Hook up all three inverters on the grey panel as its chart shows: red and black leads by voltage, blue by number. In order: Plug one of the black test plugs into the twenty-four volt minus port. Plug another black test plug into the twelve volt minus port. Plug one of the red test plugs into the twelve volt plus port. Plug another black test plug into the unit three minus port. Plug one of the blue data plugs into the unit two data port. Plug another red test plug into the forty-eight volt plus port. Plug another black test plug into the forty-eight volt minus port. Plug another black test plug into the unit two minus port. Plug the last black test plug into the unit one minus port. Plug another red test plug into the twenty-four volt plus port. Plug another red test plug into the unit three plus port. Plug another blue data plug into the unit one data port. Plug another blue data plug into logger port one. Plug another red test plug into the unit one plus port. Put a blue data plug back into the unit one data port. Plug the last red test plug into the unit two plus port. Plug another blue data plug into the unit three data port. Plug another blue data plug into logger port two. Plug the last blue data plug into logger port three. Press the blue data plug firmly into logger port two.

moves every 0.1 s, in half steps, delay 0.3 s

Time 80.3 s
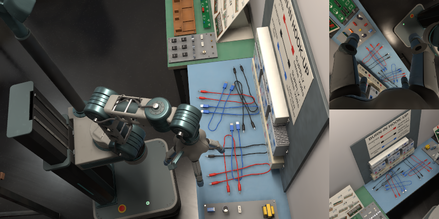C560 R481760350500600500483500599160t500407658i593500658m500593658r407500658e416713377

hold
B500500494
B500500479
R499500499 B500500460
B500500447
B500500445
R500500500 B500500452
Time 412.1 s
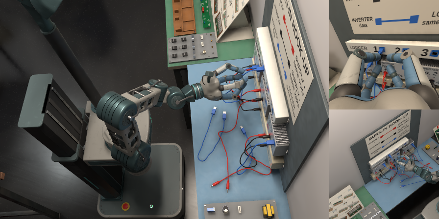C560 R523765423595515528508574433029t500474657i523500656m500523656r476500656e420713366

R443568396486514560500t500500501i504500501r497500501
R444572392484516562500t500498501m500505502
R446572394483516560500
R451572393481518559500
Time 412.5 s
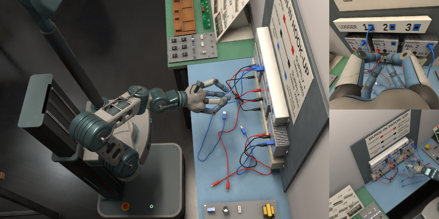C560 R508776406586549518478566428027t500476657i522500656m500522656r477500656e403713353

R457572393480520558500
R467572397479522556500
R481572399478522553500
R497570402478522551500
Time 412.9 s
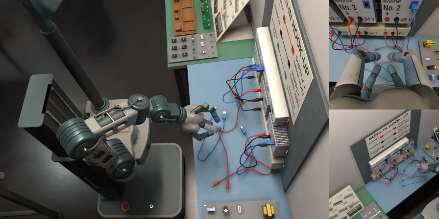C560 R496791384560580501446541427032t500474658i526500657m500526658r474500657e399713354

R510568406477522546500
R522570414478520542500
R530570422478518536500
R535566440482514529500
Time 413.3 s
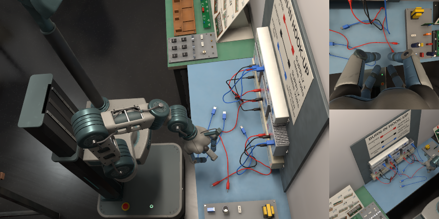C560 R492806363525595481426506433032t500474658i526500657m500526658r474500657e417713362

R539558460484508521500
R534544480491504510500
R529532494494502503500
R517516499
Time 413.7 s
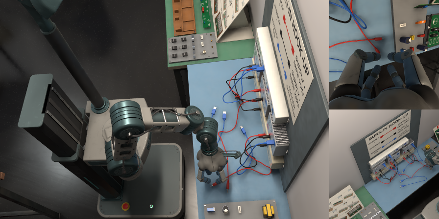C560 R497820348498595467420479443032t500474658i526500657m500526658r474500657e443719367

hold
hold
hold
hold
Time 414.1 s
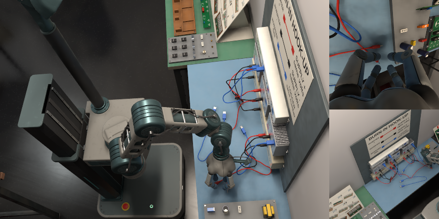C560 R502826346494593464420474445032t500474658i526500657m500526658r474500657e450722368

R514516499494498500500
R527534500489494501500
R534548501487494502500
R530552500487494502500
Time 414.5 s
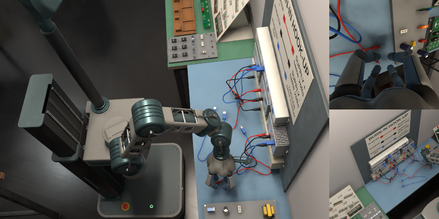C560 R502826346495593464420474445032t500474658i526500657m500526658r474500657e451723369

R520544499492496500500
R507534501
R500518500
Rt500501501i497500500m500497500r502500501
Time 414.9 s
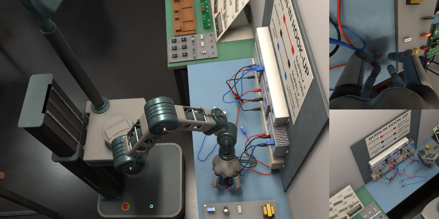C560 R508836346495590456423468444032t500474658i526500657m500526658r474500657e463729374

Rt500507497i486500494m500486494r511500496
Rt500515492i473500485m500472485r524500487
Rt500519489i467500479m500467479r529500481
Rt500511494i484500491m500484490r519500489
